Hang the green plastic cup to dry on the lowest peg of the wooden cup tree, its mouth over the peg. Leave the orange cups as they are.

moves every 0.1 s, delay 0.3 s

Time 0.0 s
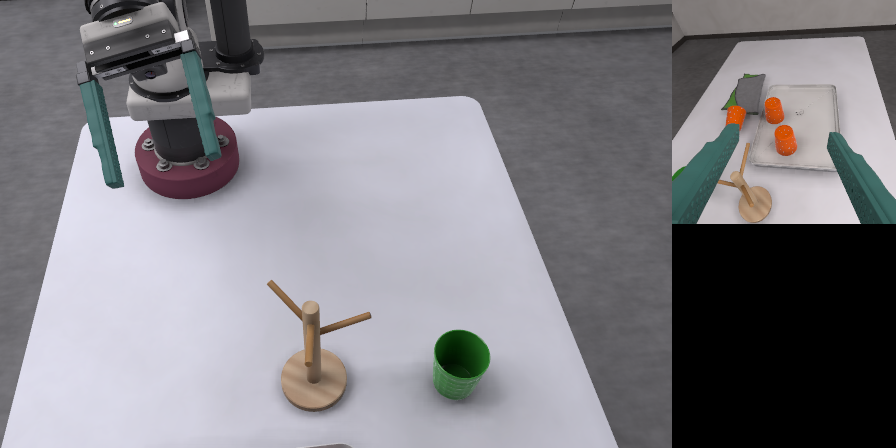C549 R462597349527548417404520480080

hold
R504505500502497500500
R511512500505493499500
R523518500507486498500
R536522500507479497500
R545522500504477498500
R550522500501477500500
R551524501499480503500
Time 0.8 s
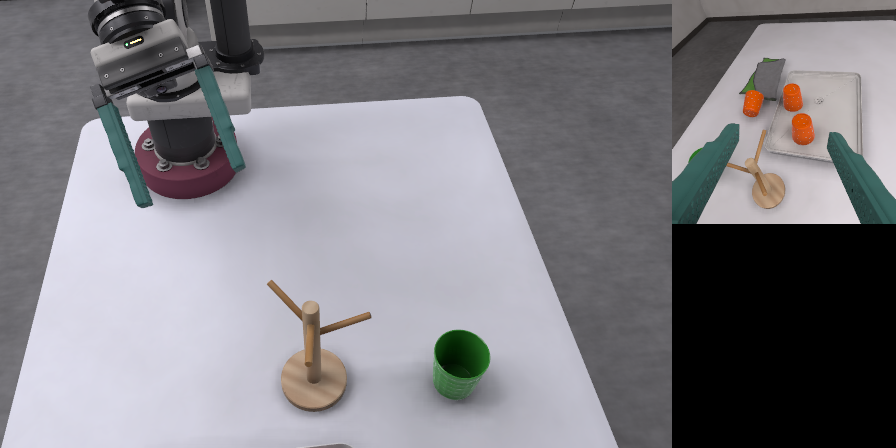C549 R469603349541554426409523467080

R550526502497484505500
R549528503497486506500
R547530503497488506500
R544533504498490506500
R542536505499491506500
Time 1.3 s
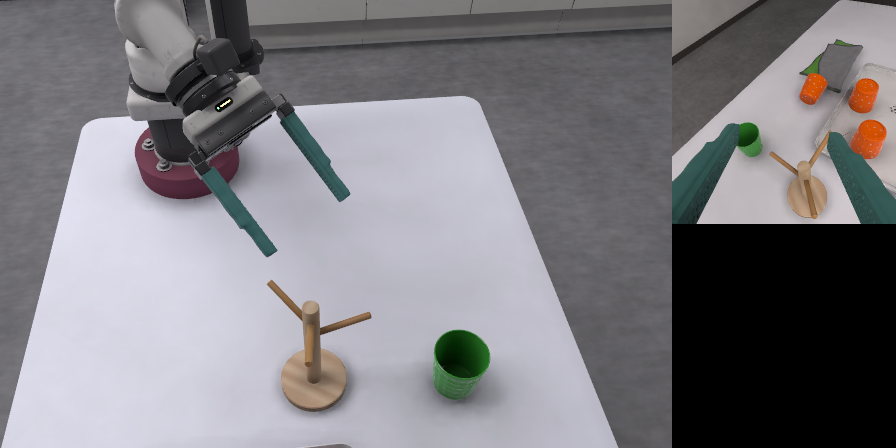C549 R496617349561557445425519437080

R540538505499492505500
R538539504499493504500
R535541502499495504500
R531544499498496504500
R525544495497498503500
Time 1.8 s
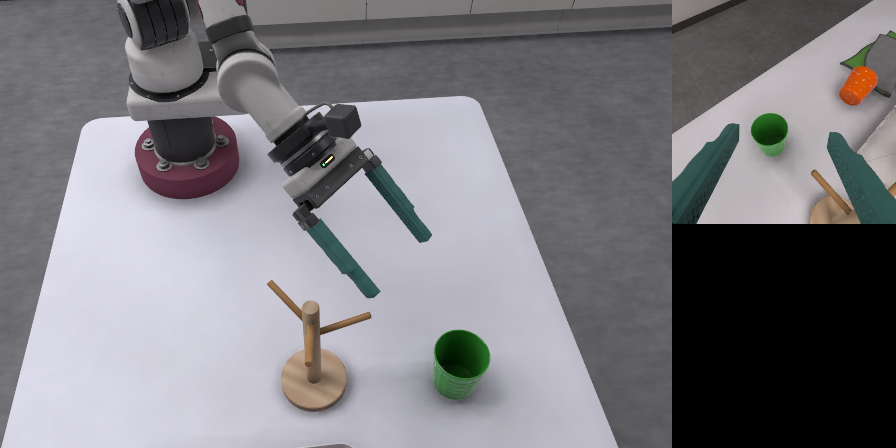C549 R517634351563562453434510425080

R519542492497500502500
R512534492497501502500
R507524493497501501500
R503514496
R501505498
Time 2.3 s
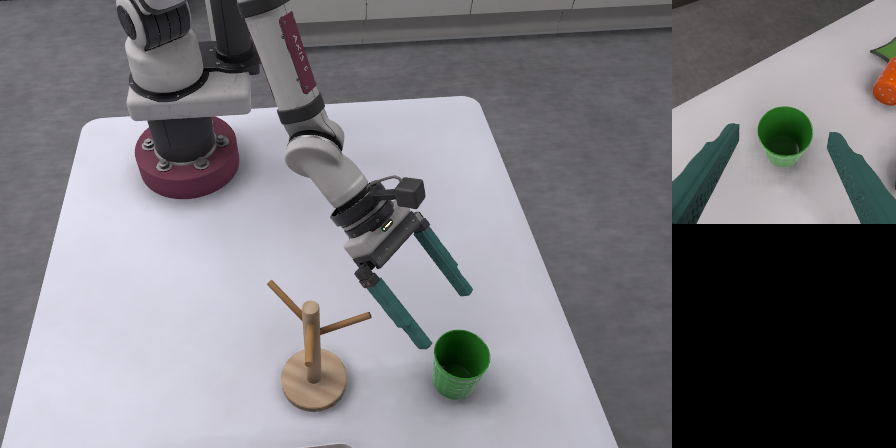C549 R533659348560565454438502422080

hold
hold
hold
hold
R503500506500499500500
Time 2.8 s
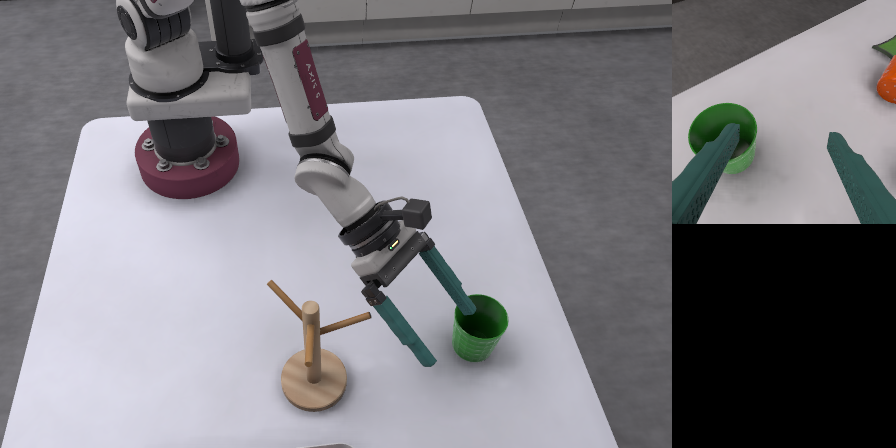C549 R535664347560564452437500422080

R508501513500496500500
R514503521500493500500
R519506526501491500500
R520514523501491500500
R519522515500492500500
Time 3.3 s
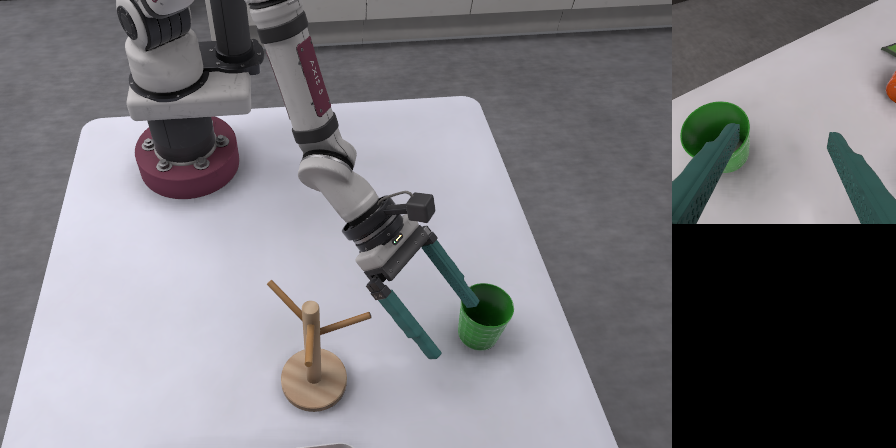C549 R537664350562564454440500420080

R517527505
R514529496
R512525493
R511519494
R508513495
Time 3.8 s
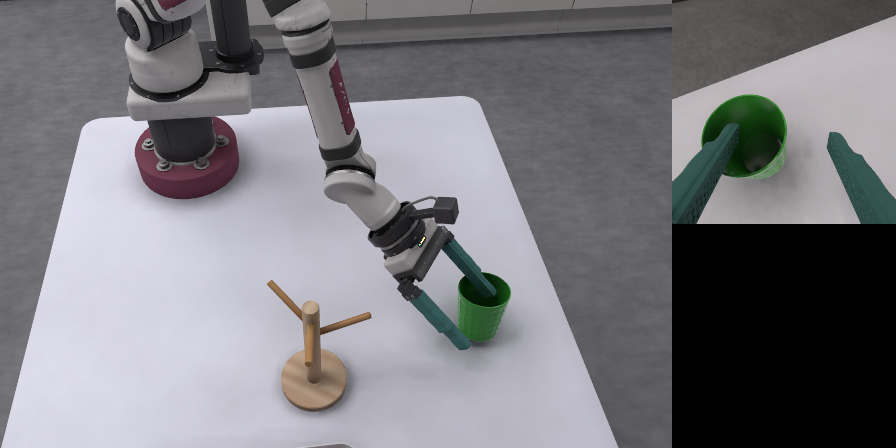C549 R547673358567564462450500413080

R505508497
hold
R500501499500500501500
R500500499
R500500500500500500477
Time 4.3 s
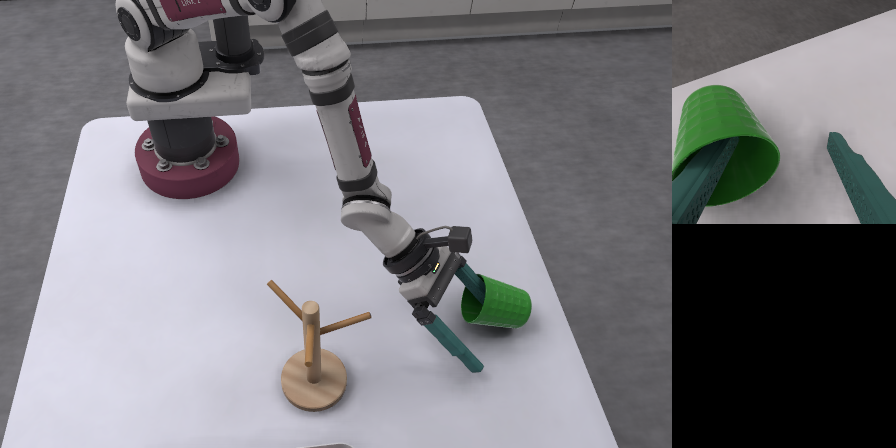C549 R552683356567564462451500413080

hold
R500500500
hold
hold
hold
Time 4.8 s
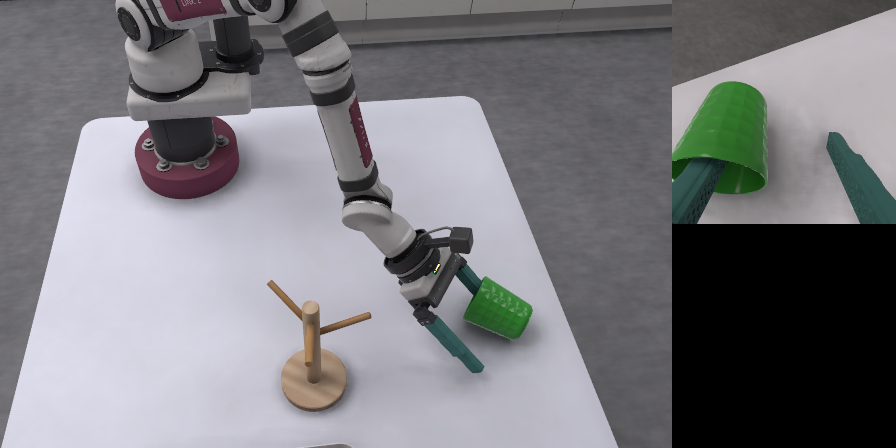C549 R552683356566565462451500413072

hold
hold
R496498501
R492496504
R487494507
R482492509500500500523
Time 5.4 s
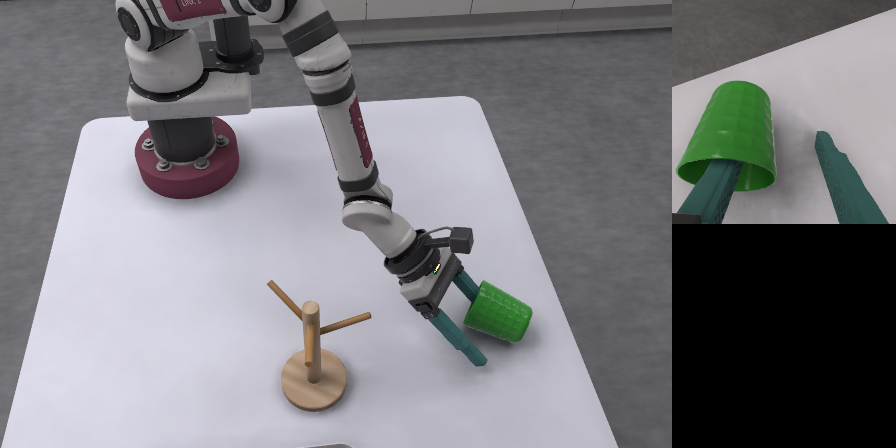C549 R552683356566565462451500413057

R480488512501499501500
R481486514502498503500
R487483515503498504500
R495479516504497504500
R505479516503497504500
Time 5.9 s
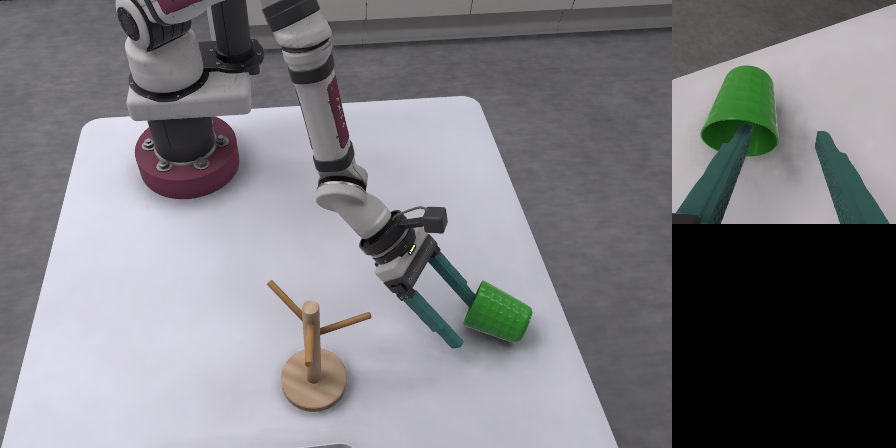C549 R543678361566565463451500413065

R512481514503498504500
R513485510
R510490506501499501500
hold
hold
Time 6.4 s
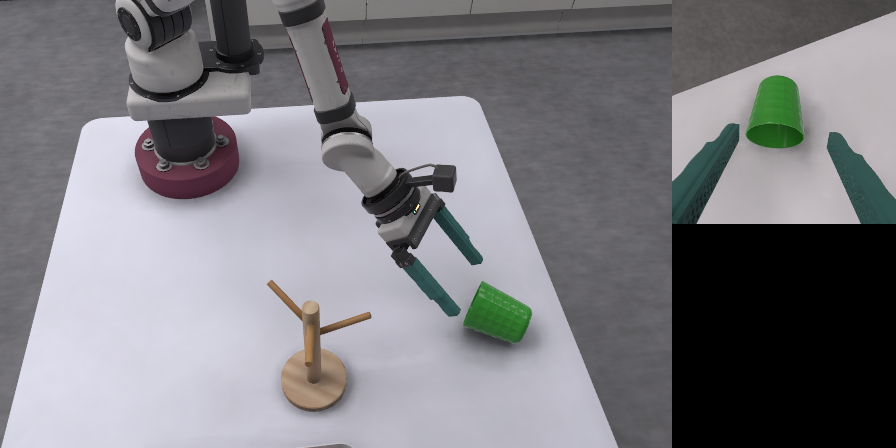C549 R544668369563572470455502411080

R500500500
hold
R501501500
R505505498
R510511495500499500500
R515518492
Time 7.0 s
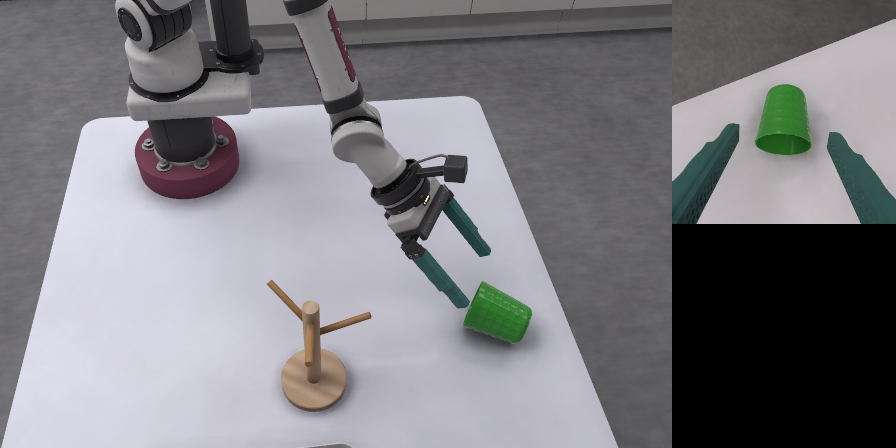C549 R546666370562572471456502410080

R519523491
R521525491
R521524491
R518520492
R514515493
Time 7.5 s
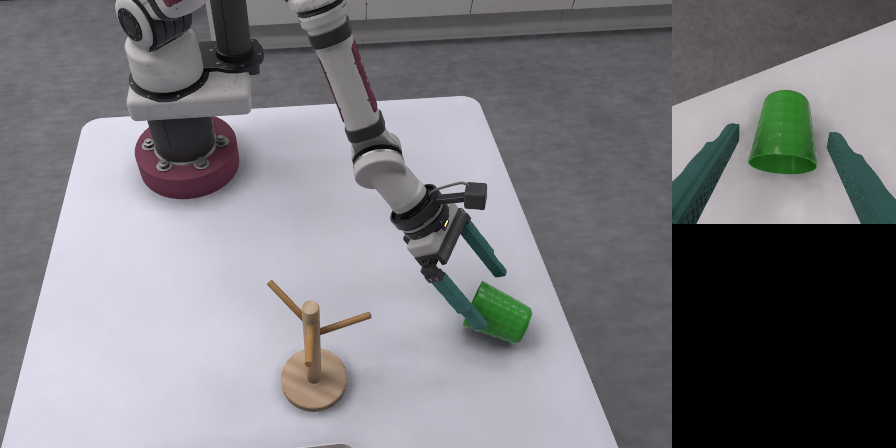C549 R553675366562573471456502410080

R509510495
R506506497
R503503498
hold
R500500500
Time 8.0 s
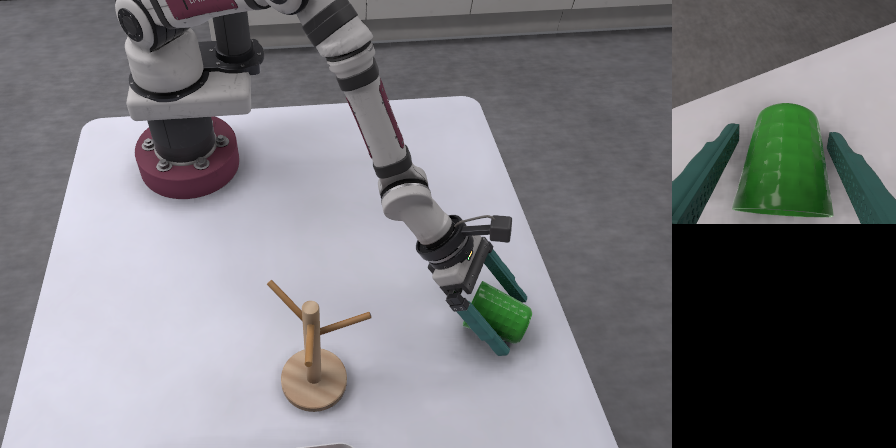C549 R561684363563573471456502410080

R500500500500500500477
hold
hold
hold
hold
R500500500500500500494
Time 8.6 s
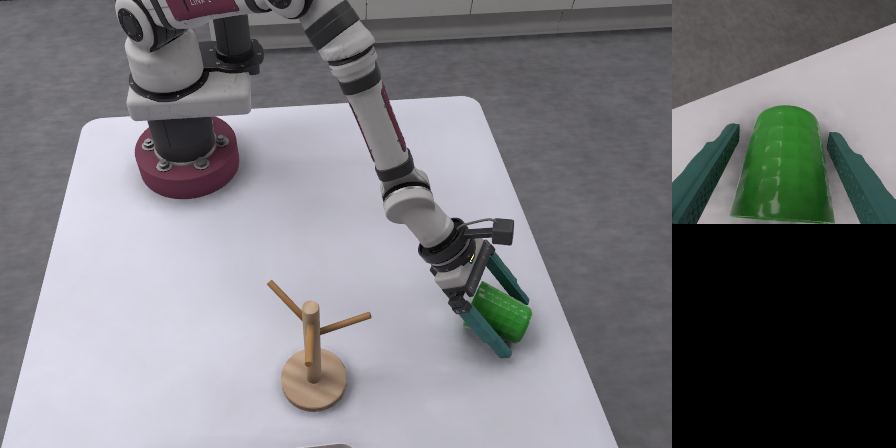C549 R562684362563572471456502410080

hold
hold
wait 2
R499489499498497499500
R497479498495494497500
R492476494488490494500
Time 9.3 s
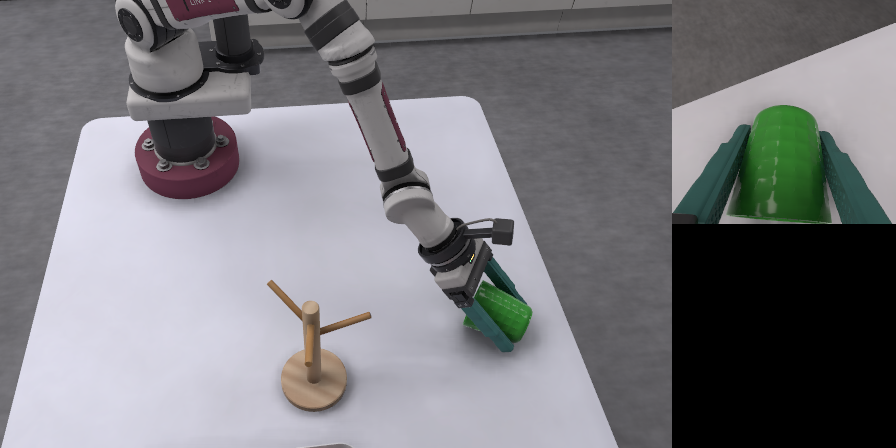C549 R562684362563572471456502410060

R487477489481488491500
R483479486477491490500
R480481484475496490500
R478480482472501492500
R476479482470505493500
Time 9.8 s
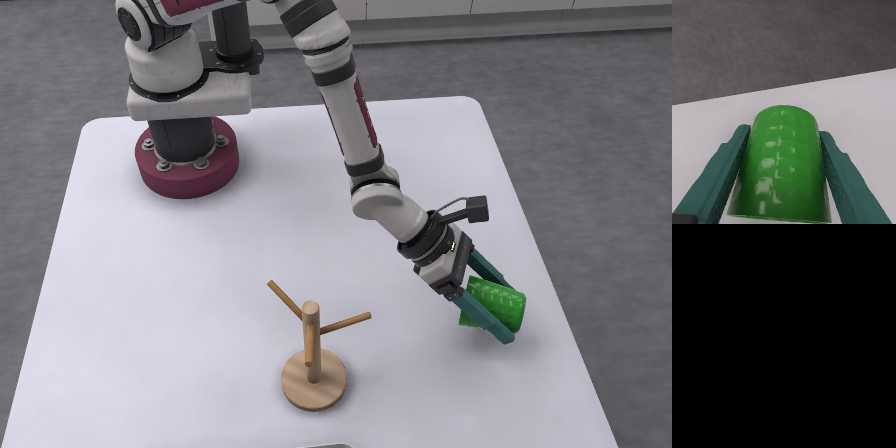C549 R558675360573561469469489406060

R477475485468507493500
R479471488466508494500
R482467490465508496500
R483466491465508497500
R479470490468509498500
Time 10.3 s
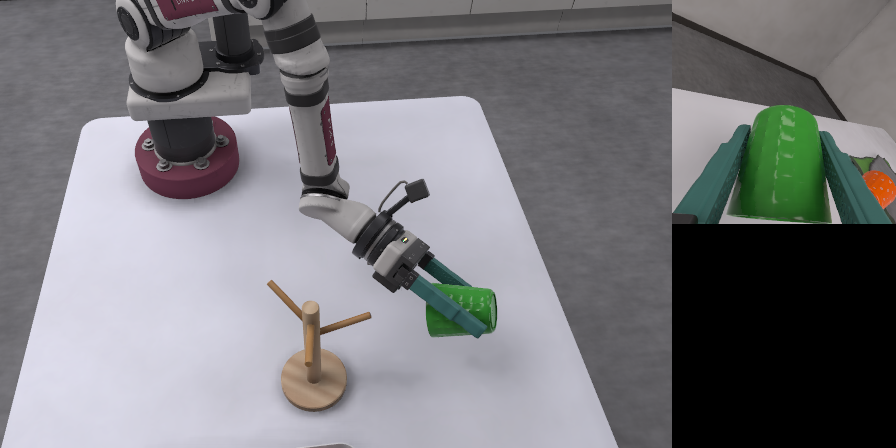C549 R545661350578522441462442428060

R476477489472509500500
R479486490480508501500
R484494492489506500500
R491498496495503500500
hold
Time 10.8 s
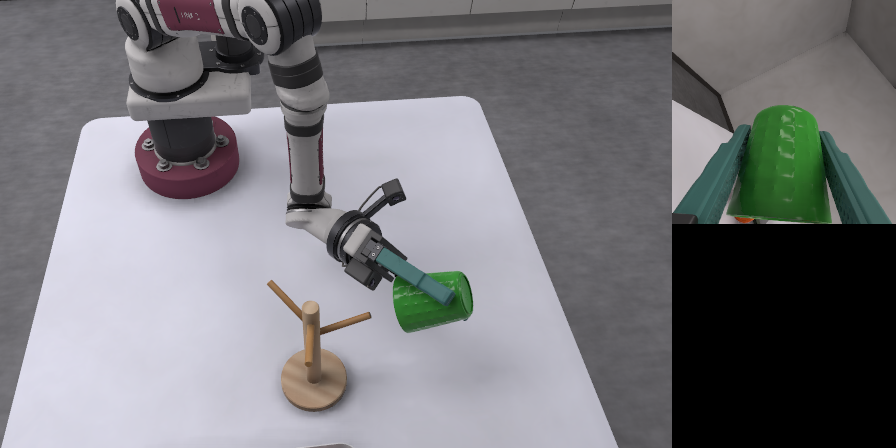C549 R533645345568482429454414477060

hold
hold
R494503500
R488506499
R483509498500501501500
R479511497
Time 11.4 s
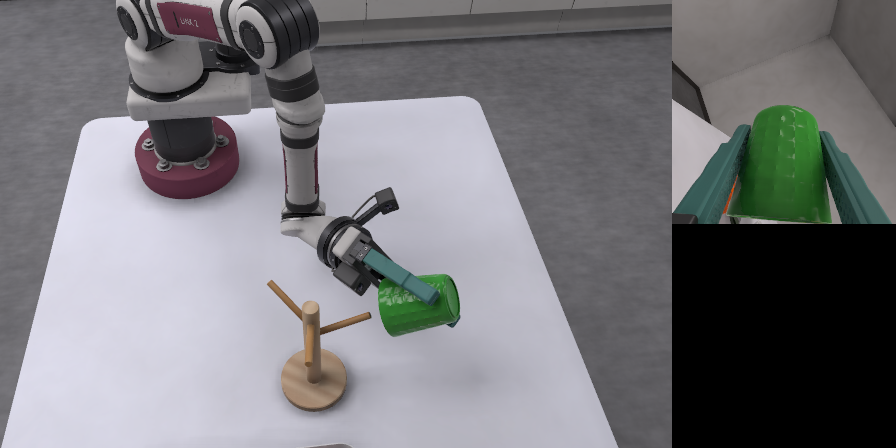C549 R530645344565477427453413485060

R478512497
R480512497
R484511497
R488509498
R492508499
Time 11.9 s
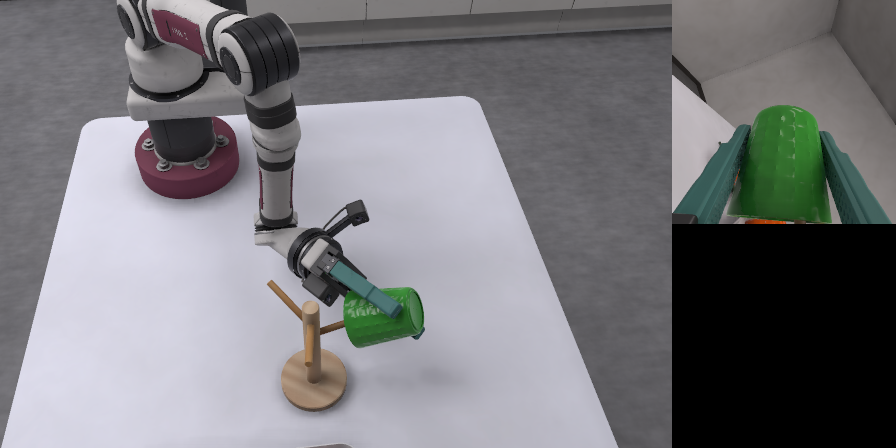C549 R519650342565478427454412485060

R495506499
R498504500
R499502500
R500501500
hold
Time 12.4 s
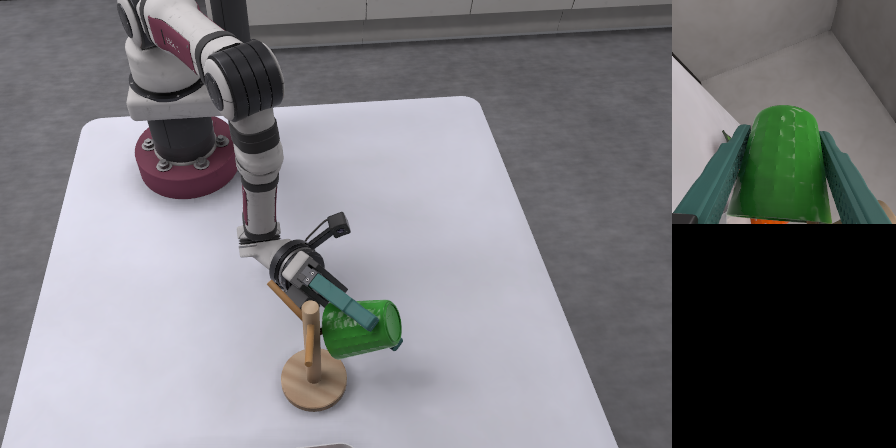C549 R514655342564478427454413486060

hold
R500500500500500500520
hold
hold
hold
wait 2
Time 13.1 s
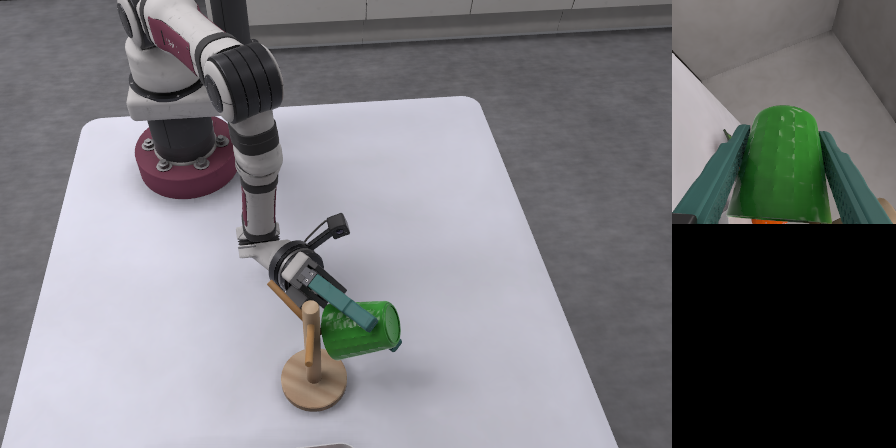C549 R514655342565478427454412486060

R502499502
R505496505
R511492509
R517489515
R521485519
R523483521
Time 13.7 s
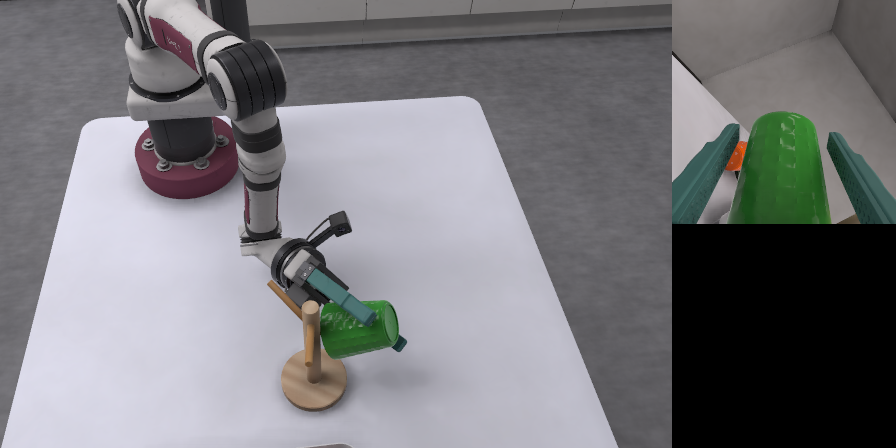C549 R515654343564478427454412486080

R522484520
R518488515
R511492509
R505497504
R501499501
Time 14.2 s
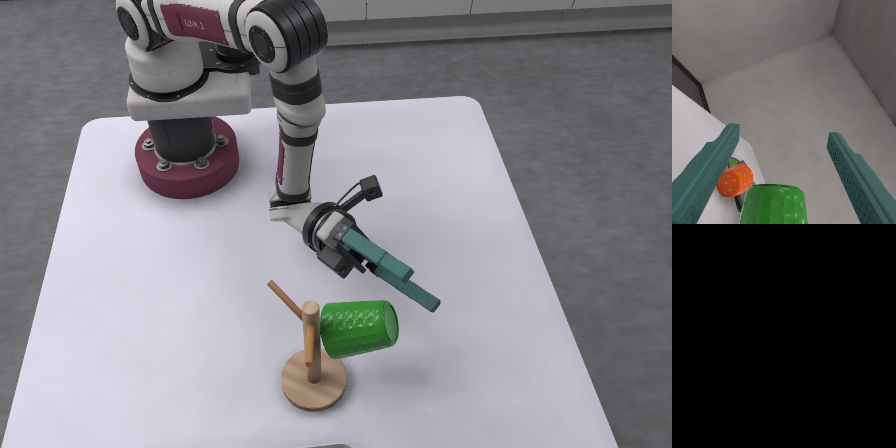C549 R526646352564479427454412486080

hold
hold
hold
hold
hold
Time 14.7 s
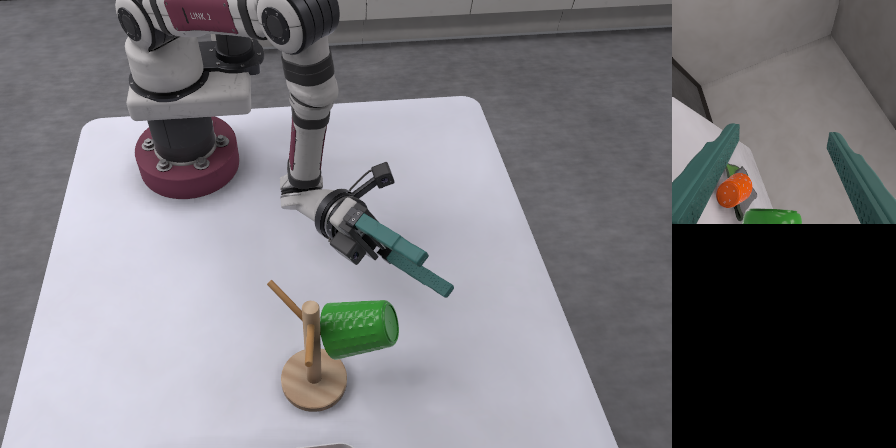C549 R529644355564478427454412486080

hold
hold
hold
hold
hold
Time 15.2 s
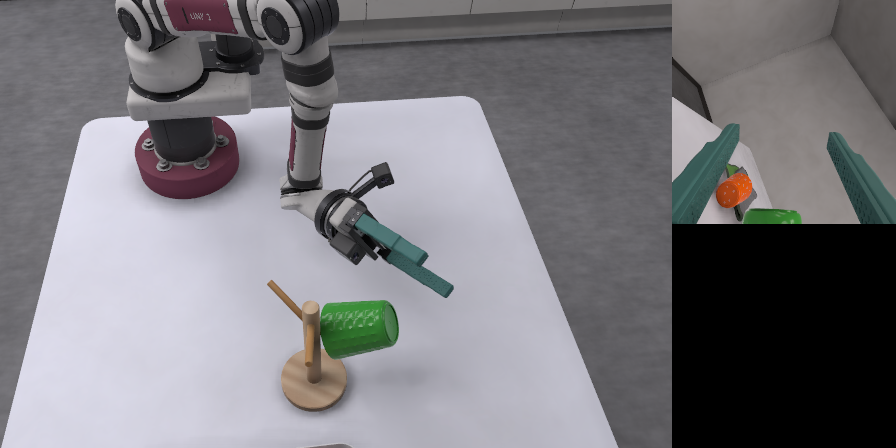C549 R529644355564478427454412486080

done
